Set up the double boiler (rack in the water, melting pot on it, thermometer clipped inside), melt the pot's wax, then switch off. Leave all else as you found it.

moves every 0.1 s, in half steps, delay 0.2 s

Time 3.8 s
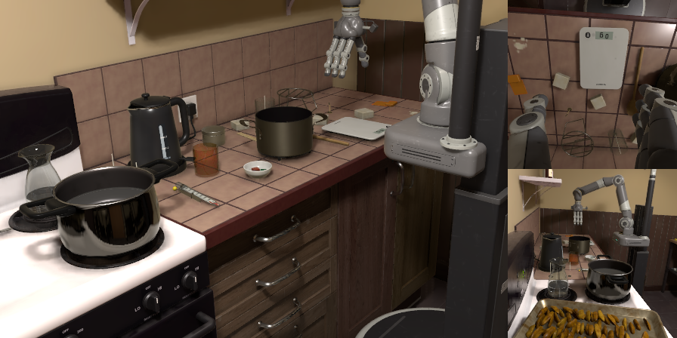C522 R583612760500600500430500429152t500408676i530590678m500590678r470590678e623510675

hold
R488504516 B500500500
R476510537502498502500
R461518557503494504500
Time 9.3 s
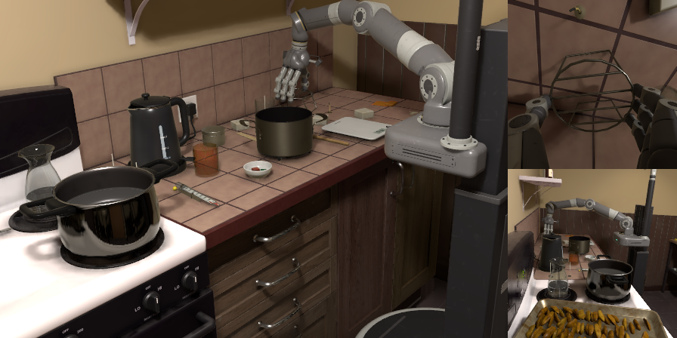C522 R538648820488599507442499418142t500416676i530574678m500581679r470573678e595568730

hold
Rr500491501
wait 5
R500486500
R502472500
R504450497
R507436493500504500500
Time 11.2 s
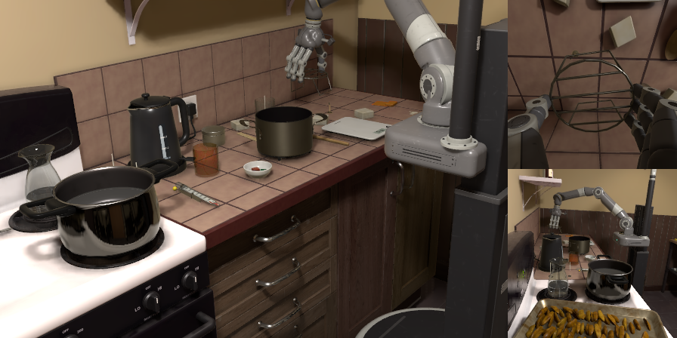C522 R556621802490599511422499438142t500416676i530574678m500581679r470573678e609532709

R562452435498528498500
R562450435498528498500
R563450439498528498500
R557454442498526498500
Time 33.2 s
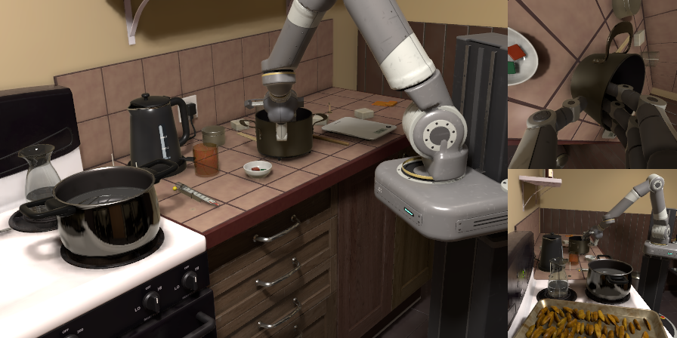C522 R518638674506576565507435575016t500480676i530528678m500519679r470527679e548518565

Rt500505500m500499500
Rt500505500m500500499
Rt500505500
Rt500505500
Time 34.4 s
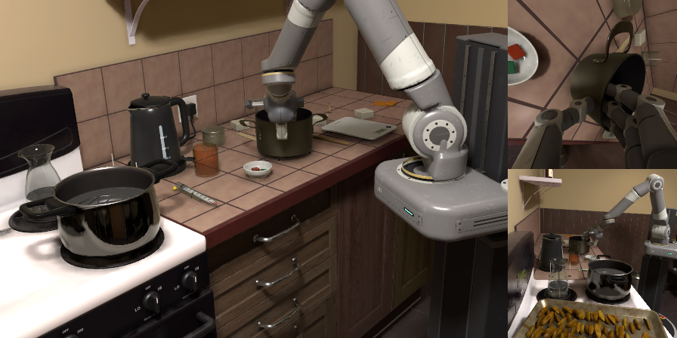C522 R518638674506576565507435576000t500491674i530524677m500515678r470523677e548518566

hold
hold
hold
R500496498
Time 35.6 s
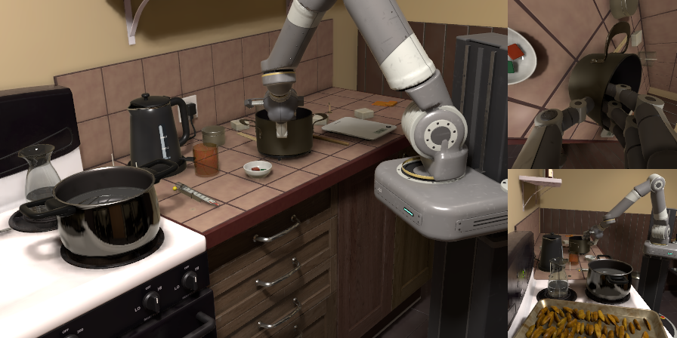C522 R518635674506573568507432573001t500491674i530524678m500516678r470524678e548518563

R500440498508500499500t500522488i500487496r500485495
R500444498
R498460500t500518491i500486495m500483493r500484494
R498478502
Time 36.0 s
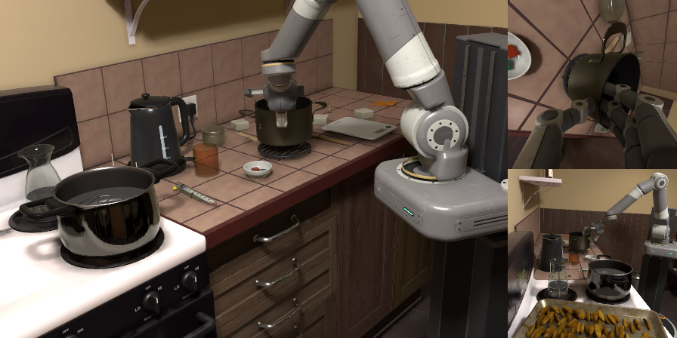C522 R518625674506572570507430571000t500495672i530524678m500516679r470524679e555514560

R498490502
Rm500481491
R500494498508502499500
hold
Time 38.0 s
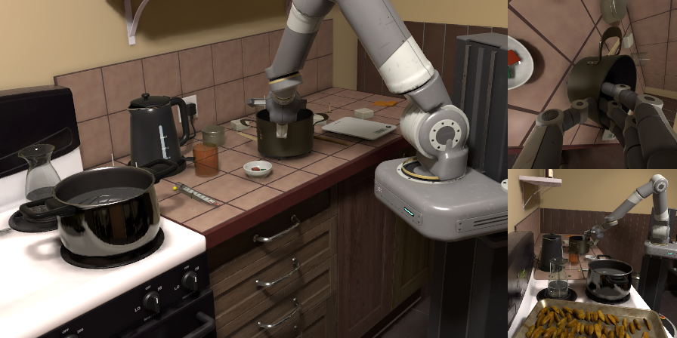C522 R518636674501571571512430570000t500495672i530524678m500516679r470524679e544520558

Rt500499500i500501500m500501500r500501500
Rt500497501i500501500m500502500r500502500
Rt500496501i500502500m500503500r500503500
Rt500494501i500503500m500503500r500504500
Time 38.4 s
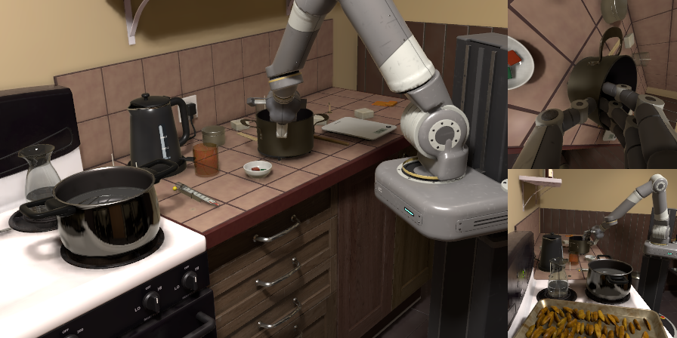C522 R518636674501571570513430570001t500495672i530526678m500519680r470526679e544519559

Rt500481502i500507499m500507498r500506499
Rt500479503m500505498r500503499
Rt500485503i500502500m500503499r500499499
Rt500493502i500497501r500495500
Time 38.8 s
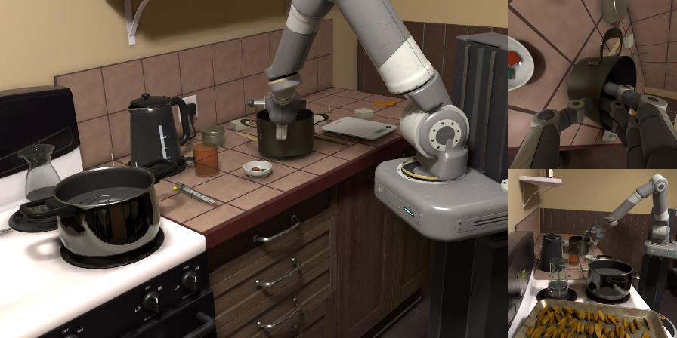C522 R518636674501570571512429570020t500481674i530532678m500524678r470531678e543520558

Ri500494500m500499500r500493500
Ri500493500r500495500
Ri500494500
R500502502498500498500r500497500
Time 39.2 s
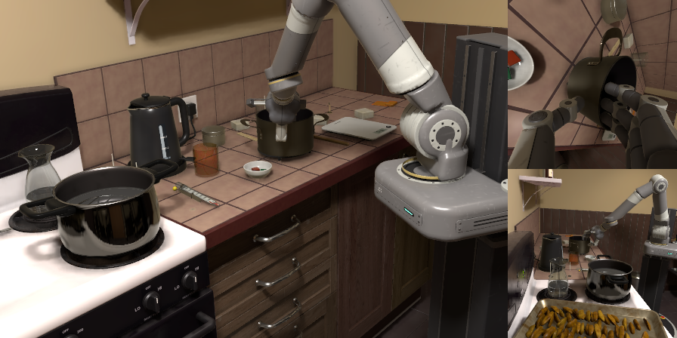C522 R518636674501570571512429570027t500474676i530528678m500525678r470526678e543520558

R502504502495500497500
R502506502495500495500r500497500
R500506500495500495500i500496499r500497499
R500506498495500495500
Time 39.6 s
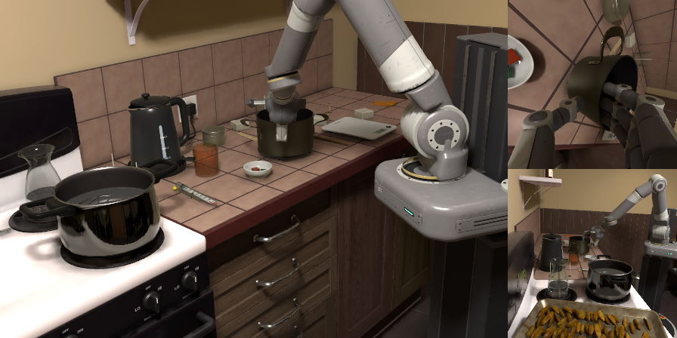C522 R518637675503572569511431571027t500474676i530526679m500524678r470525679e545519561

R502506500493498495500i500495499
R502506500493498495500
R500504500495500497500
Ri500496499r500501500
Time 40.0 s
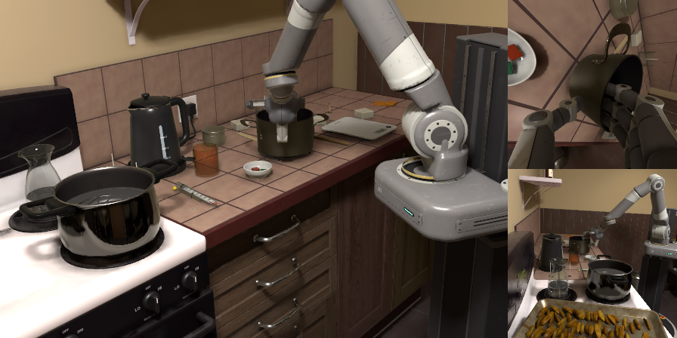C522 R518638675505575566507434575027t500474676i530524678m500524678r470523678e548518565

hold
hold
Rt500504500i500499500m500495500r500495500
Rr500495500
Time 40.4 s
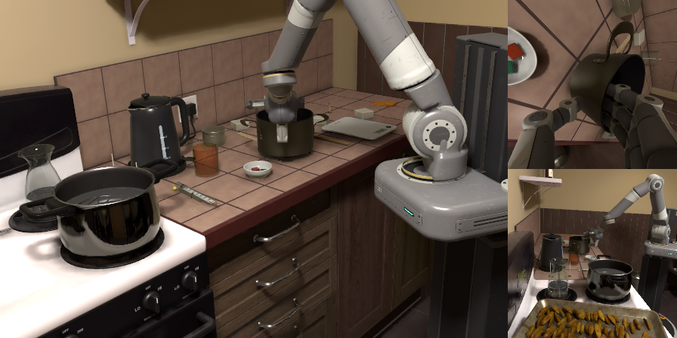C522 R518638675506575566508434575027t500474676i530524678m500524678r470524678e548518566

Rt500504500m500495500
Rt500504501m500495500r500501500
Rt500504501m500495500
Rt500505500m500495500
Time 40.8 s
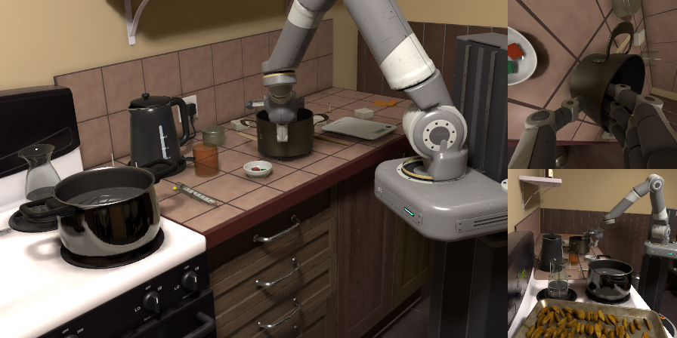C522 R518638675506575566507434575016t500479676i530525679m500518678r470522678e548518566

Rt500506500m500494500
Rt500506500m500499500
Rt500506500
Rt500506500
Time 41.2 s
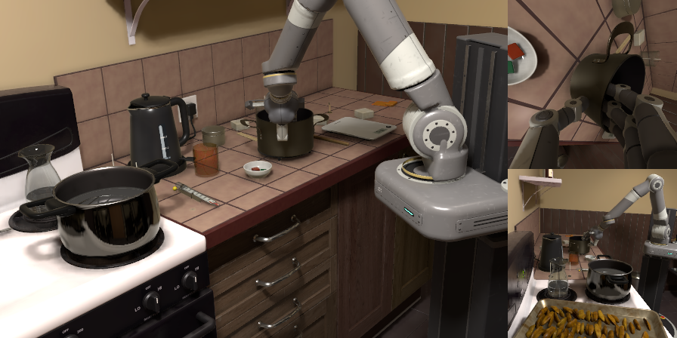C522 R518638675506575566508434575008t500484676i530525679m500515679r470523678e548518566

Rt500502499m500497499r500499499
Rt500511495i500492498m500491497r500493498
Rt500520489i500486495m500485494r500487496
Rt500527484i500482493m500482492r500484494
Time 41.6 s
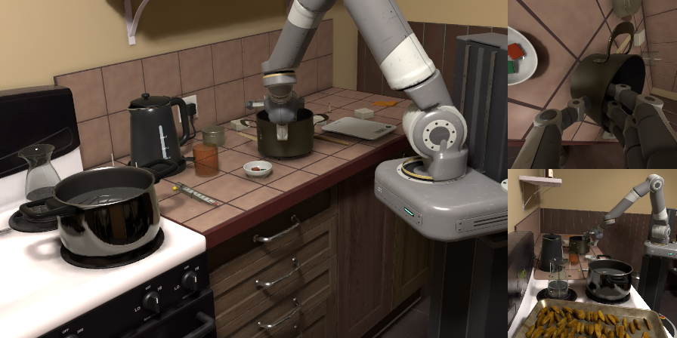C522 R518638674506575565508434575005t500487676i530524679m500515679r470522678e548518566

Rt500526485i500484494m500484493r500486495
Rm500484493r500486495
Ri500484495
hold
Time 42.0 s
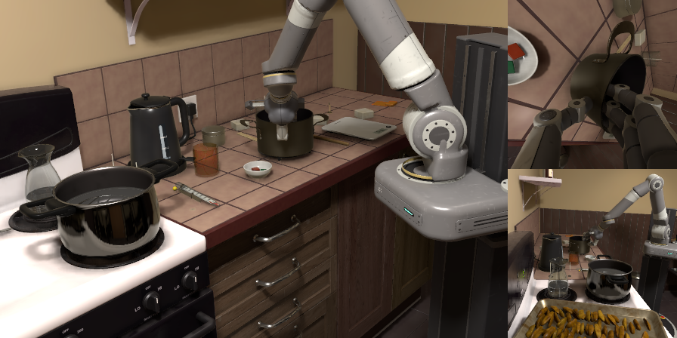C522 R518639674506576565507435575001t500489675i530522677m500513678r470520677e548518566

hold
hold
hold
hold
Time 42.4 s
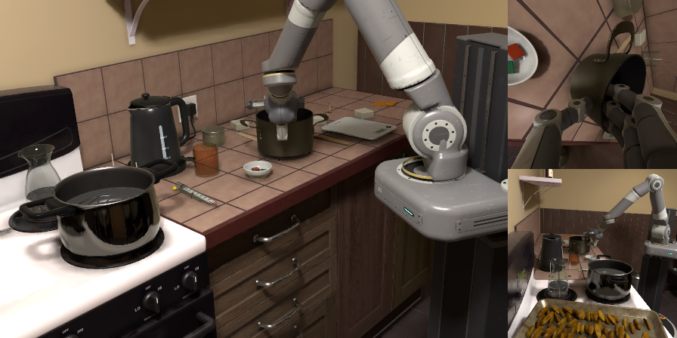C522 R518639674506576565508435575001t500489675i530522678m500513678r470520677e548518566

R500492500506500499500
R500486500510500498500
R500480498510500498500
R500472498510500498500
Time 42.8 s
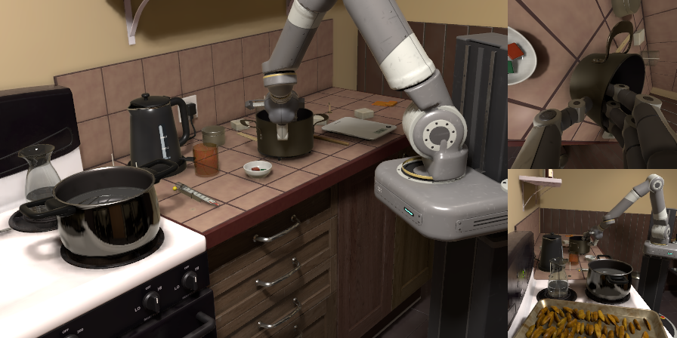C522 R518637674506574567507433573001t500488675i530522678m500513678r470521678e547518564

R500458500510500498500
R500442498
R500440498
R500452500
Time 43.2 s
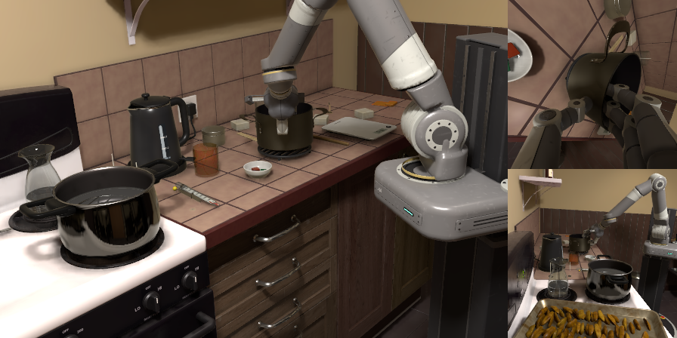C522 R518628674506572569507431572002t500488675i530522678m500513678r470521678e552515562

R498472500
R498488500
hold
Rr500484493
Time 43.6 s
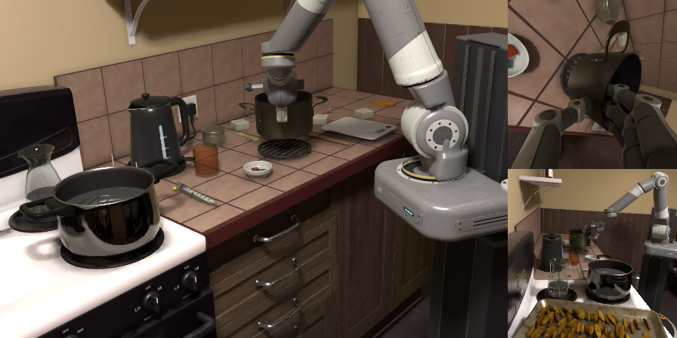C522 R518624674506572569507431572002t500488675i530522678m500513678r470521678e558513562

R500496500508500501500
hold
R500494498506500499500
hold
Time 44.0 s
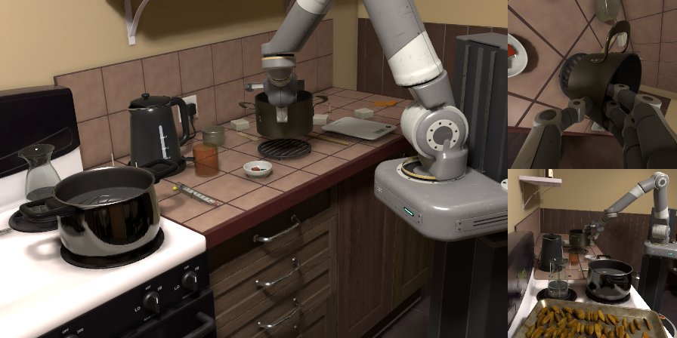C522 R518624674506571570507430571002t500488675i530522678m500513678r470521678e557513561

R498496500506500499500
hold
hold
R499472494
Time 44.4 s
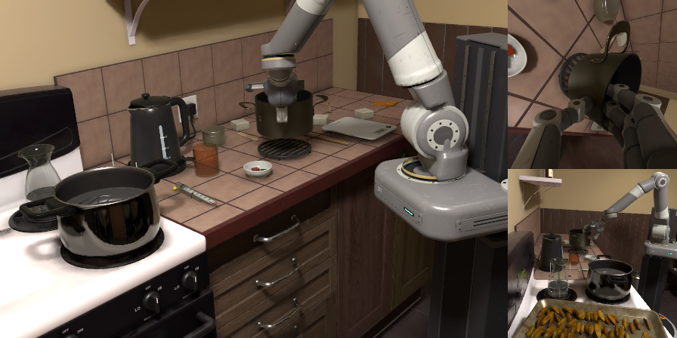C522 R518624674507571570506429570002t500488675i530522678m500513678r470521678e557514561

R495452485506502499500
R479448457506506501500
R464458429506508501500e534488484
R451466413506510499500e523492482
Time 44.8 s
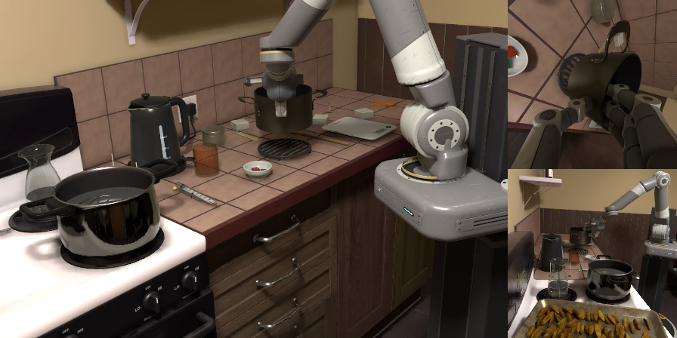C522 R517617670508570571508429570002t500488675i530522678m500513678r470520678e563511559

R450474409506510499500t500525487r500484494e506498477
R450478405506510499500e496502474
R450478405506512499500e489504473
R450478405506510499500e486506474
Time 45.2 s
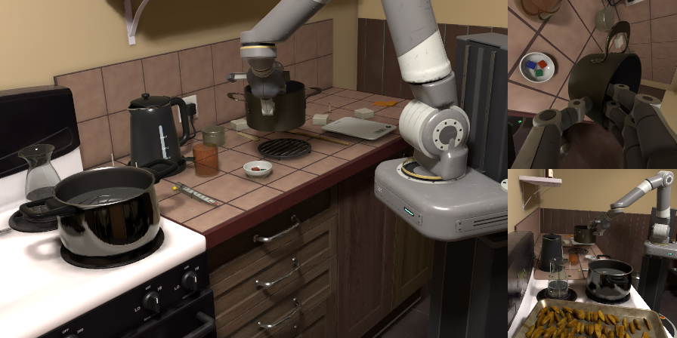C522 R506611650513570570513428569002t500488675i530522678m500513678r470521678e567510555

R448478405506508499500e481506471
R446478408506506501500e477508469
R442478410e475510470
R439480413e475512470
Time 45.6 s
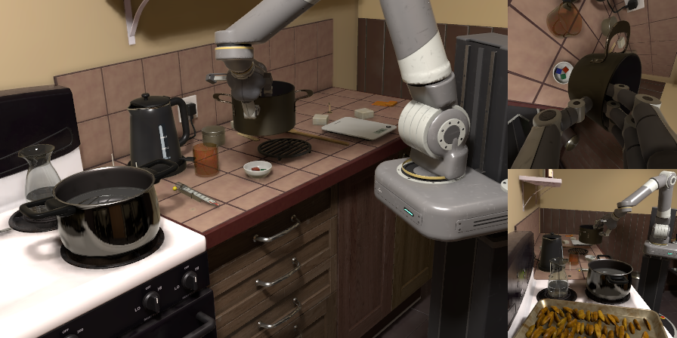C522 R495607630517569570519428567002t500488675i530522678m500513678r470521678e564511549

R437480413506496499500e472512468
R433480416506490499500e474512466
R432480418506488499500e474514466
R428480423506484499500e474516468
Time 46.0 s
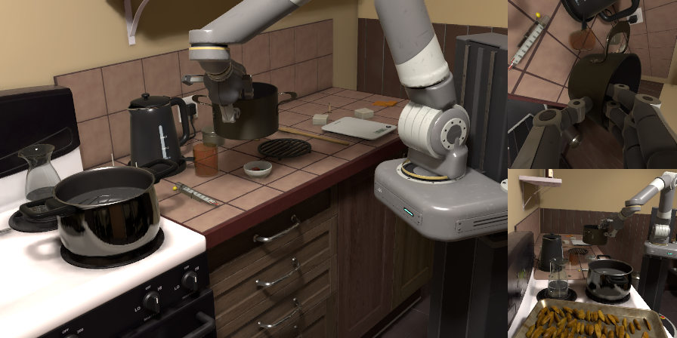C522 R481603611514569571517428567002t500488675i530522678m500513678r470521678e559513543

R425480427506480499500e477516469
R425480427506478499500e477514471
R427482427504478501500e479514473
R429484425504474501500e483514472
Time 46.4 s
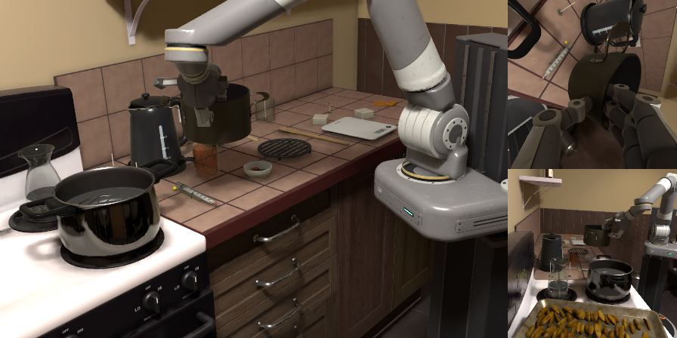C522 R463599593503569573506427568002t500488675i530522678m500513678r470521678e554516538

R431486424506472501500e485514472
R434488420506472501500e487514472
R436490419506472501500e487514474
R439492415506470501500e492512475
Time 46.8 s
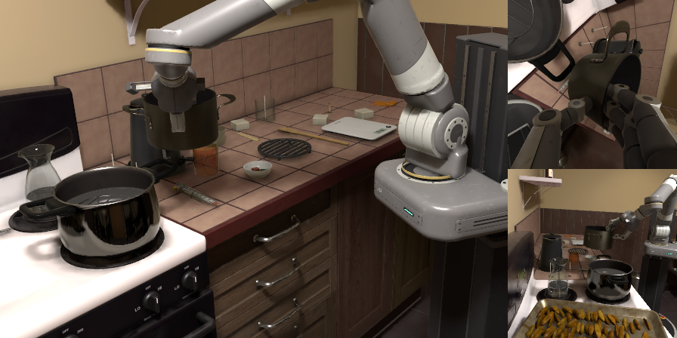C522 R449597578490568572494427568002t500488675i530522678m500513678r470521678e550519532

R443492414507470503500t500524488i500484493e494510477
R447496414505468503500e496510476
R449498413505466503500e498510478
R453500413505468503500e498510478
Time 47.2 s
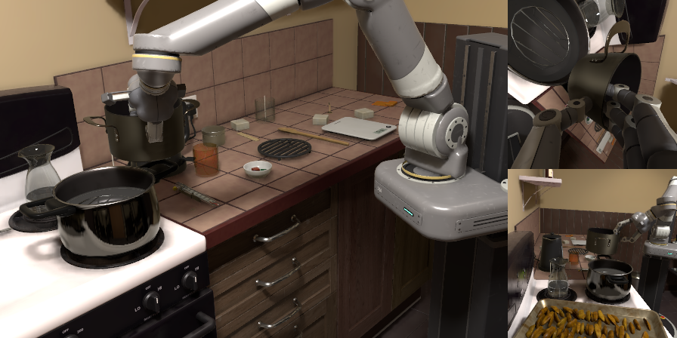C522 R434596557471568568477426564002t500488675i530521678m500513678r470521678e547522528

R456500418505470503500e497508480
R467498437505476503500e497506484
R479496459505484503500e500504490
R491496481e503502493
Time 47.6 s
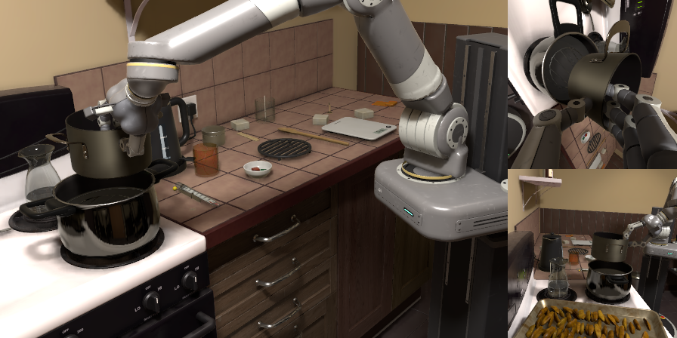C522 R425597541458567561466426558002t500488675i530521678m500513678r470521678e546524524

R499494494503498504500e505500495
Re506498497
R502494500
Ri500485494r500483493
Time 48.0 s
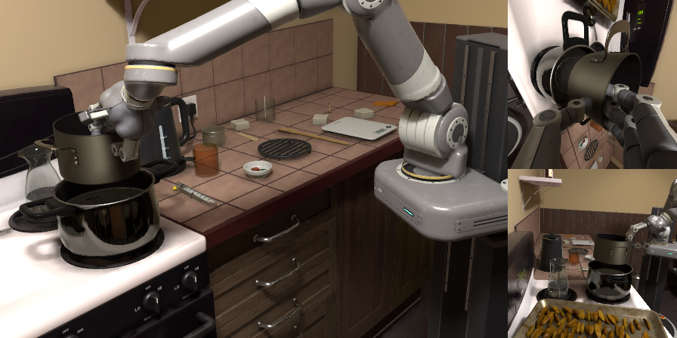C522 R424597539456567560464426557002t500488675i530521678m500513678r470521678e546524524

R500496500505500505500
hold
hold
R502496500503500504500
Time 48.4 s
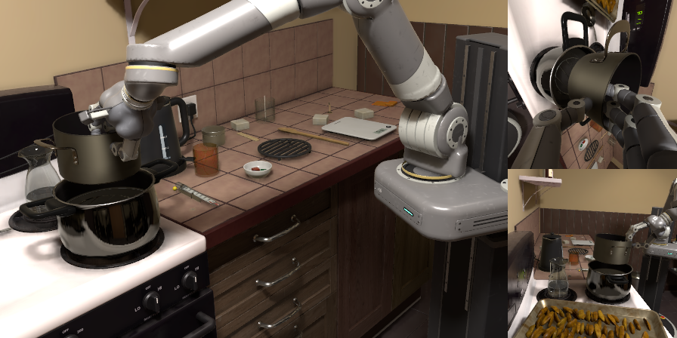C522 R423597539456567560464426557002t500488675i530521678m500513678r470521678e546524524

hold
R502506502
R500528502
R500550502
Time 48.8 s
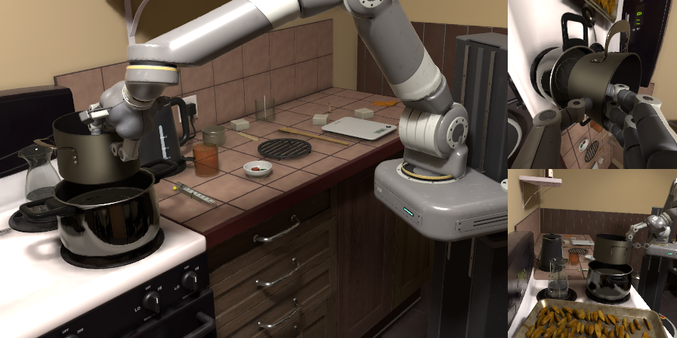C522 R424598539455567559465426557002t500488675i530521678m500513678r470521678e546524524

R500562500502500502500
R502564500
R502560500
R502548500
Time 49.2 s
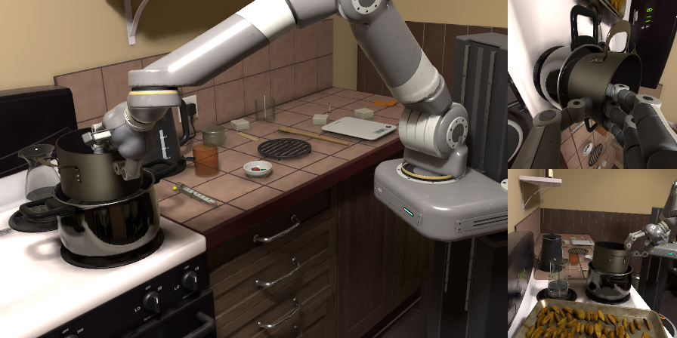C522 R423612539456568559464426557002t500488675i530521678m500513678r470521678e542527522

R502532500
R502518500
R502512500
R502508500
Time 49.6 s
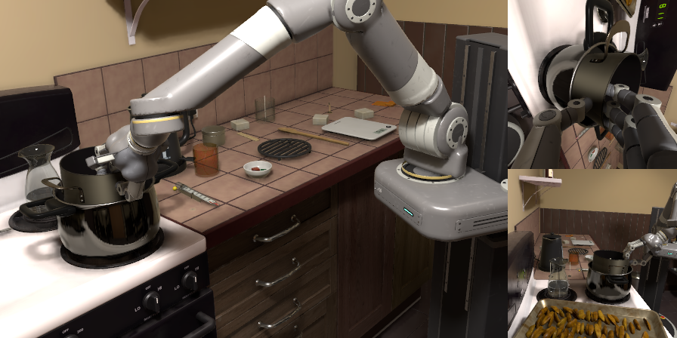C522 R423621539456568559464426558002t500488675i530521678m500513678r470521678e540530520

hold
hold
Rt500523489i500484494r500482492
hold
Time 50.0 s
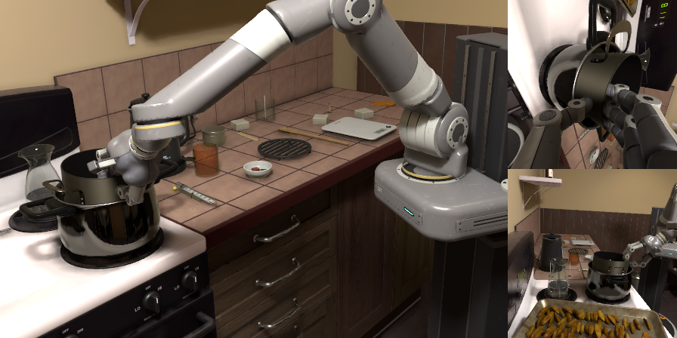C522 R423622539455567559465426557001t500488675i530521678m500513678r470521678e540530520

hold
hold
R500502500500500500500t500516493i500489496m500489496r500488495
Rt500505498i500497499m500497499r500496499
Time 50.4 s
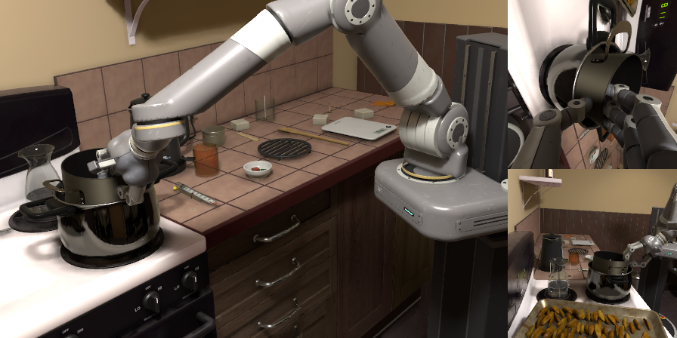C522 R423622539456567559465426557001t500488675i530521678m500513678r470520678e540530520

Rt500499500i500501500m500501500r500501500
Rt500497500i500501500m500502500r500502500
Rt500496500i500502499m500503499r500503499
Rt500494500i500503499m500504499r500504499
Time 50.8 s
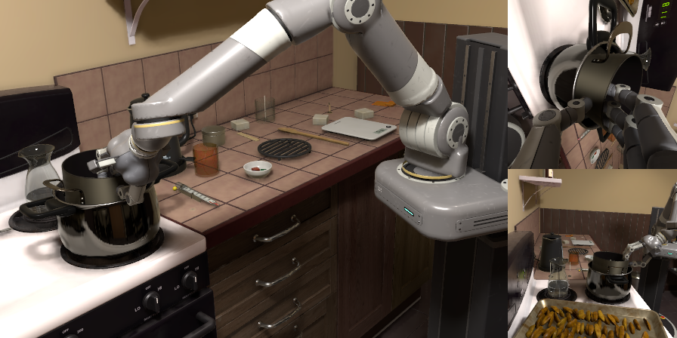C522 R423622539456568559464427558005t500487675i530525678m500516679r470523678e539530520

Rt500484501i500508499m500511499r500509499
Rt500483501i500509500m500510500r500508500
Ri500505500m500506500r500504500
Rt500485502i500499500r500498500
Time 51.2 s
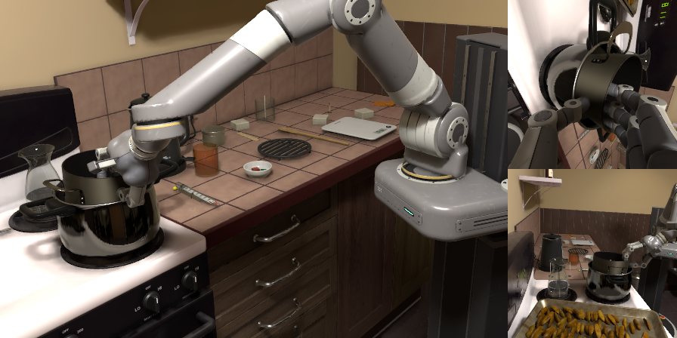C522 R423622540455567559465426557020t500480674i530531678m500524678r470530677e539530520

Rt500485503i500494500r500495501
Rt500485504i500493501
Rt500484504
Rt500484504i500497500
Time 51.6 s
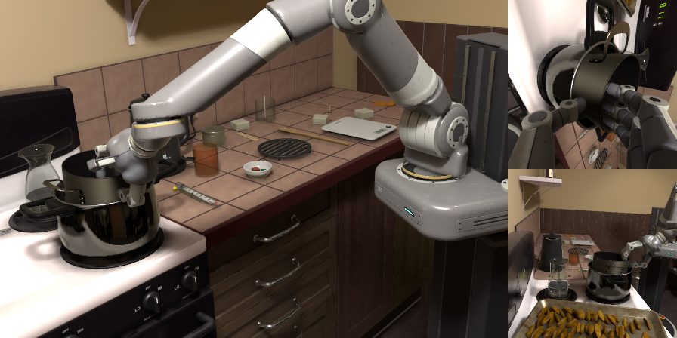C522 R423621540455567559465426557026t500477673i530528678m500526678r470527678e539530520

Rt500483505
R503508495t500479504i500502500m500503500r500502500
R503500495t500478504i500503500
R503490493t500477503
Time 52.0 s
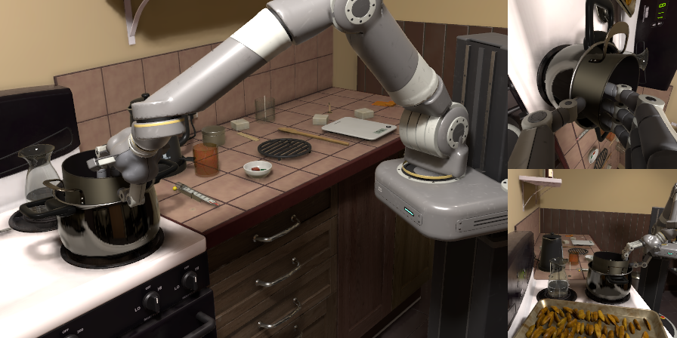C522 R423621540455567559465426557028t500475674i530526678m500526678r470526678e540530520

R503474493t500479503
R504458497500500498500t500478502i500505500m500505501r500505500
R509438503497502496500t500487500i500507500m500507500r500508500
R522424509497508494500t500504499
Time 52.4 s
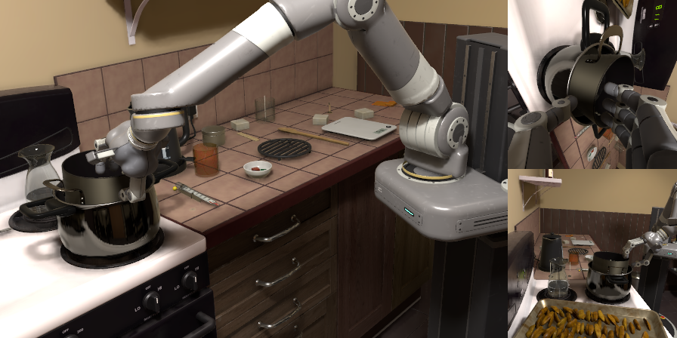C522 R423615539456567559464426557051t500455678i530529678m500529678r470529678e542528521

R547436514494516489500t500511499
R568456519491524483500t500512499
R579468523488530480500
R583472525488530478500
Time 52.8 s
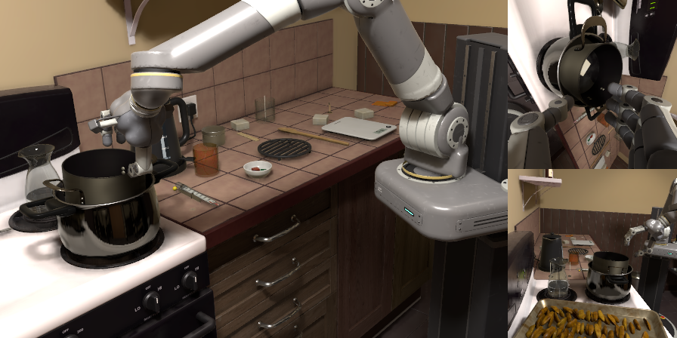C522 R433601542467573560465432564054t500459677i530535678m500535678r470536678e547523525

R583474523490530477500
R581474523490530477500
R581476525488530478500
R580474527488530478500
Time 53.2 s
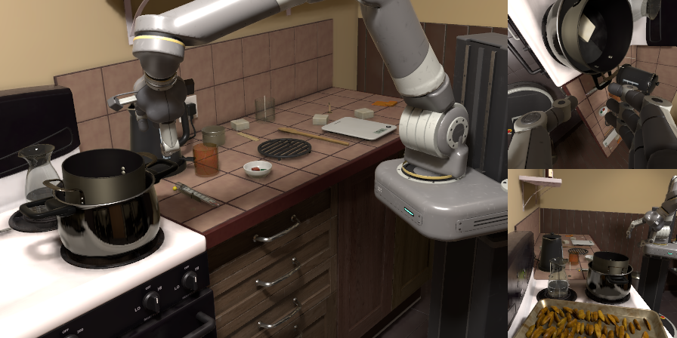C522 R454595547495582557472444578050t500462676i530535678m500535678r470536678e551519529

R578478532488532478500
R572482533488532480500
R565488538489532482500
R558494545489534486500
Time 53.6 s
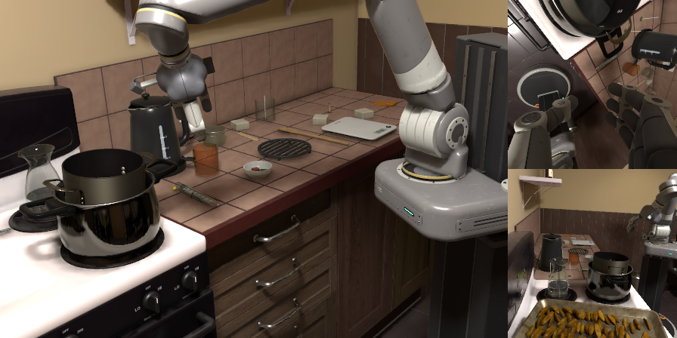C522 R469591553516586549482454587050t500462676i530535678m500535678r470536678e555516534

R548504555490536488500
R537512563488536492500
R520522570489536498500
R507530576490536502500
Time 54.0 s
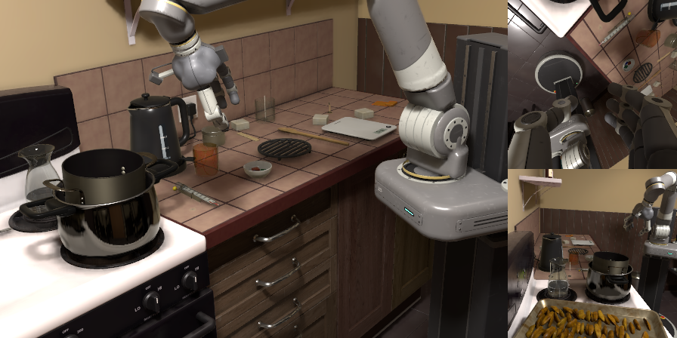C522 R480591564534588534502463593050t500462676i530535678m500535678r470536678e554515539

R489540581491534506500
R473548584492532512500
R463552583494530515500
R457554580497528519500
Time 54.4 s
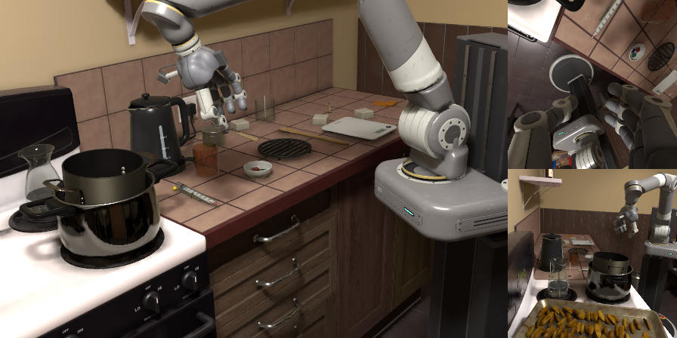C522 R477601583537592517531471591050t500462676i530535678m500535678r470536678e547518545

R450556577499524518500
R448556576501522520500
R446558576501524520500
R445558574499524520500
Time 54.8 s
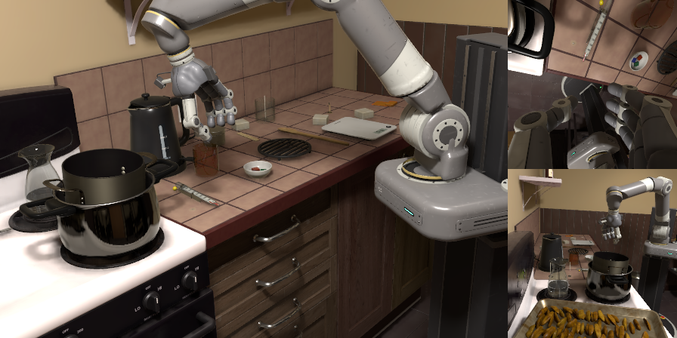C522 R468612598529595510548476584050t500462676i530535678m500535678r470536678e536525551

R445558574499522520500
R445556574502522522500
R447556574502524522500
R449560569499522520500
